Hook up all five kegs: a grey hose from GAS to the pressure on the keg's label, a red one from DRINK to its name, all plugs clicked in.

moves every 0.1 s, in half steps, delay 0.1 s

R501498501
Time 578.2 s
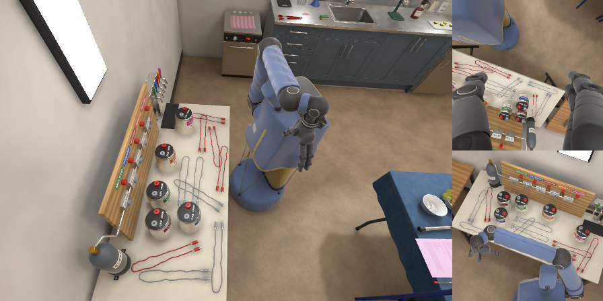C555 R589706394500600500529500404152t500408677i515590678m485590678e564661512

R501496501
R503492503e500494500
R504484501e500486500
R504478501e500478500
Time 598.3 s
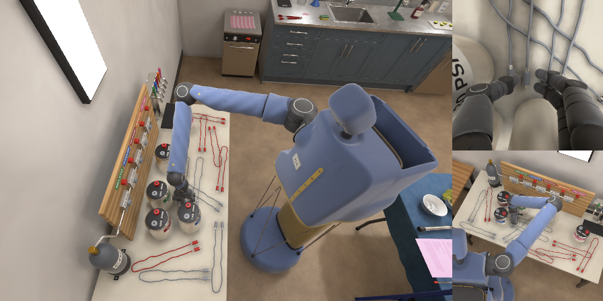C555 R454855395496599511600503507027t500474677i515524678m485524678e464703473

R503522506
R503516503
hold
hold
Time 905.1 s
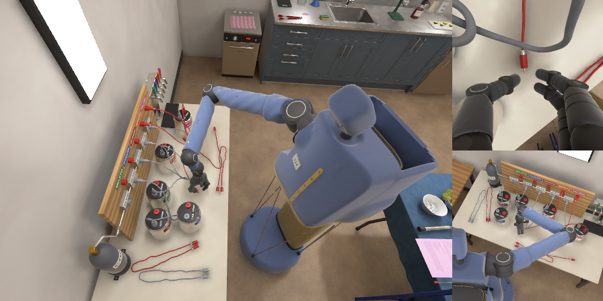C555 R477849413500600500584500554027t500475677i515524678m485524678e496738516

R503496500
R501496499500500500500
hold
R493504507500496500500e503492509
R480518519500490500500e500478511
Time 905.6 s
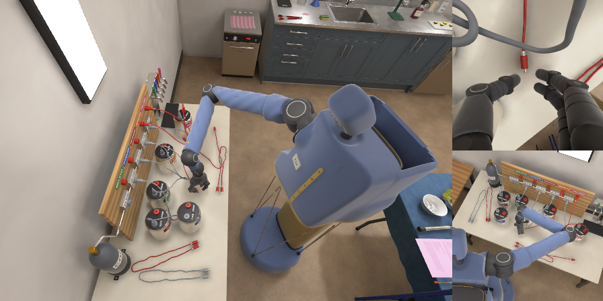C555 R477849413500600500584500554027t500475677i515524678m485524678e495738515

R470526526500486500500e501478513
R467526526500484500500
R477526519499488501500
R491526508499494501500
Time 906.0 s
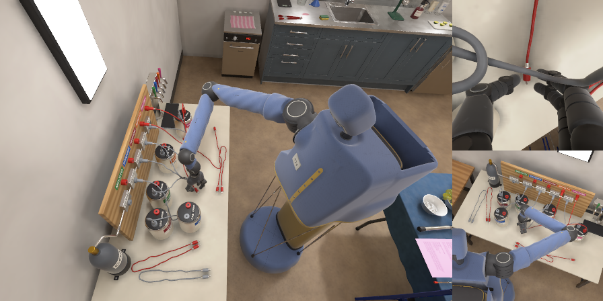C555 R472853417500600500580500560027t500474677i515524678m485524678e495735517

R500522503
R501518499
R501512499
hold
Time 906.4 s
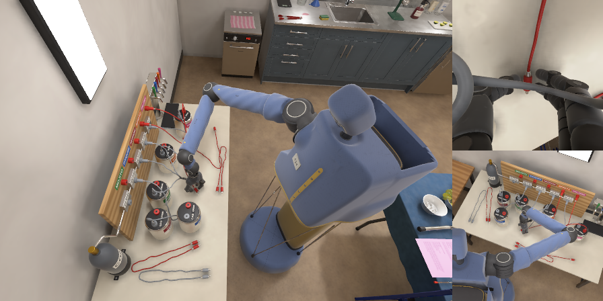C555 R469860419500600500577500564027t500475677i515524678m485524678e496737517

hold
R504498499
hold
hold
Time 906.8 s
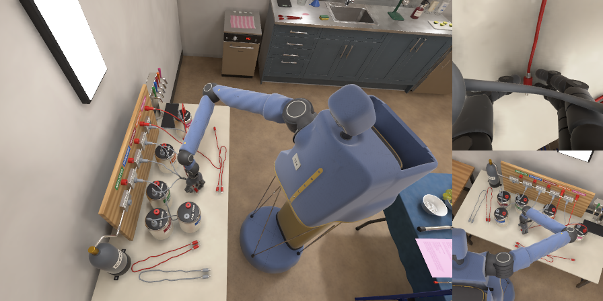C555 R469860419500600500577500564027t500475677i515524678m485524678e496737517

R501498499
R501500499
hold
hold
R500496503
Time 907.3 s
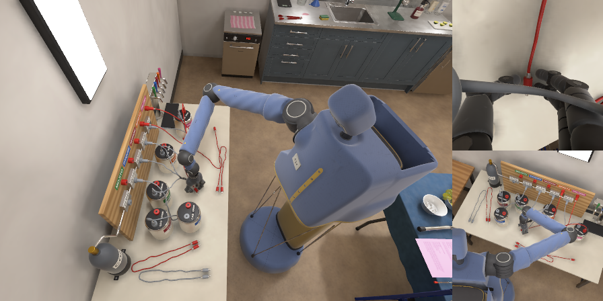C555 R469861419500600500577500564027t500475677i515524678m485524678e496737517

R497496506
R499498504
hold
hold
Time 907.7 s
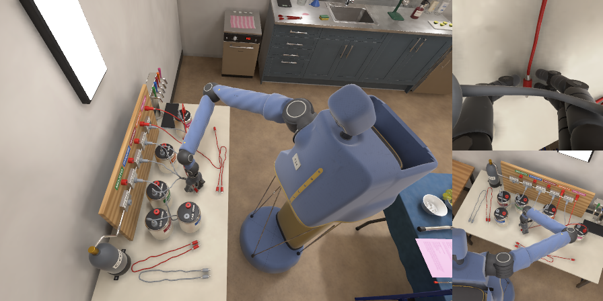C555 R469861420500600499577500564027t500475677i515524678m485524678e497737518

R501500499t500504500i500497500m500496500
R501502499t500505500i500496500m500495500
Rt500505500
R504504501t500505500i500496500m500495500
Rt500505500i500496500m500495500
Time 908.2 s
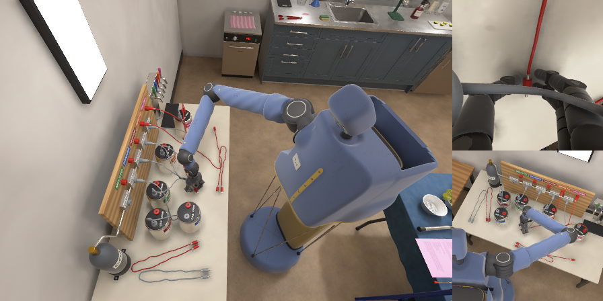C555 R468861419499600499577501564020t500478677i515521678m485519678e497737518

Rt500506500i500496501m500495500
R506506500t500503500i500496501m500499500
Rt500501499i500495500
Ri500494500
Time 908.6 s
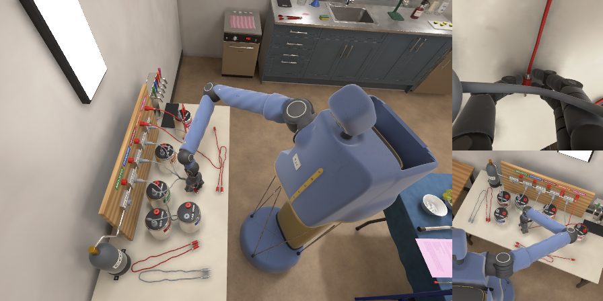C555 R468861419499600499577501564015t500479677i515517678m485517678e497737518

Ri500494500
R504504501t500501500i500495500m500501500
R503502500i500495500
R501500499t500505499i500496499m500496499
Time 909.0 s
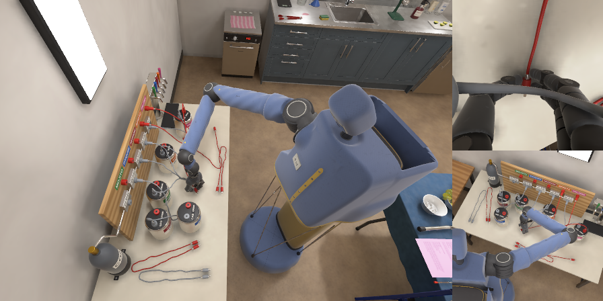C555 R469861420499600500577501563014t500478677i515512678m485517678e497737518

R501498499t500515494i500490495m500488496
R503486500t500524489i500483491m500481492
R504470499t500526487i500480490m500480491
R503452497t500525488i500481491
